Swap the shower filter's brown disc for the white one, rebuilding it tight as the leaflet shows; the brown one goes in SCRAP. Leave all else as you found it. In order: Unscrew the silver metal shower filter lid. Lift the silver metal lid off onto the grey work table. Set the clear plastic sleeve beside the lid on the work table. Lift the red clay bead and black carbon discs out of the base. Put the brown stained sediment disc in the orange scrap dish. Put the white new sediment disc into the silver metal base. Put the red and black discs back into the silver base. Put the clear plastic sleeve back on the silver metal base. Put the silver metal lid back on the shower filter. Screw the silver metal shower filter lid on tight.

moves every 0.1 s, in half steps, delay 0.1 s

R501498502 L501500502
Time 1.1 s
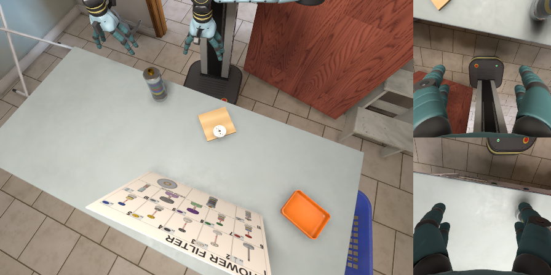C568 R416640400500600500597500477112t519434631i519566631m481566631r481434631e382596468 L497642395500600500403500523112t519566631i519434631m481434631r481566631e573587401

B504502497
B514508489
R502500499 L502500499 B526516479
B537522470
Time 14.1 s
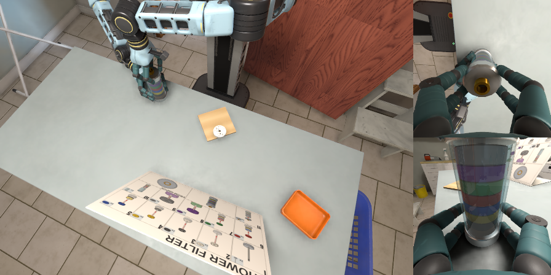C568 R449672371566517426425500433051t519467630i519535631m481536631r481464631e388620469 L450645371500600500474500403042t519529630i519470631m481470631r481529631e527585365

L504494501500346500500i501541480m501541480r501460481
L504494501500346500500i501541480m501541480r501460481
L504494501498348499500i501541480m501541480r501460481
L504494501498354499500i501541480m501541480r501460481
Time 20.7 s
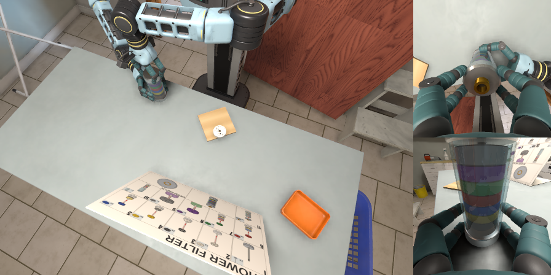C568 R449672371566517426425500433051t519467630i519535631m481536631r481464631e388620469 L450644370500600500416500555044t519530630i519469631m481469631r481530631e526590364

L504496501500350500500
L504496501500350500500
L504496501500350500500
L504496501498352499500
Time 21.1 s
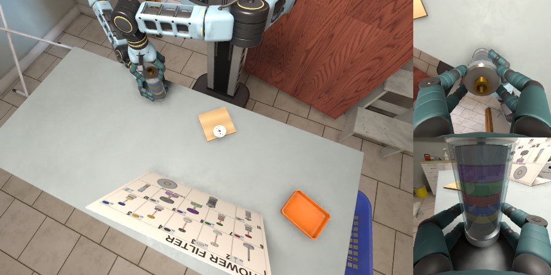C568 R450672371566517426425500433051t519467631i519534631m481536631r481464631e388620469 L450644370500600500406500467044t519530630i519469631m481469631r481530631e527588364

L504496501498352499500
L503496503498350499500
L503496503500350500500
L504496501500350500500
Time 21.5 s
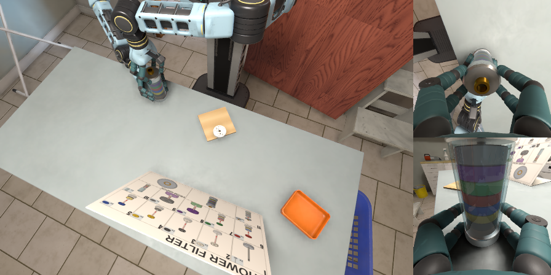C568 R450672371566517426425500433051t519467631i519534631m481536631r481464631e388620469 L450644370500600500449500414044t519530630i519469631m481469631r481530631e527586365

L504496501500350500500e497478510
L502496501500350500500
L501496502500352500500
L504496501500352500500
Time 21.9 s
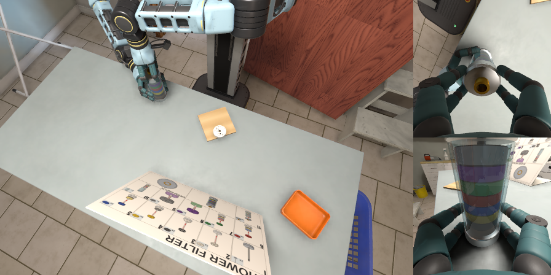C568 R450672371566517426425500433051t519467631i519534631m481536631r481464631e388620469 L450644370500600500528500404044t519530630i519469631m481469631r481530631e527583366

L504496501500358500500
L504496501500396500500
L504496501500438500500
hold
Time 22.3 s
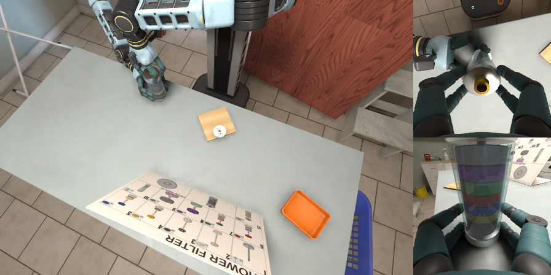C568 R449672371566517426425500433051t519467631i519534631m481536631r481464631e388620469 L450644370500600500586500449044t519530630i519469631m481469631r481530631e526580367

hold
hold
hold
L502496501500504500500t499487498i501520495m501520495r501480495
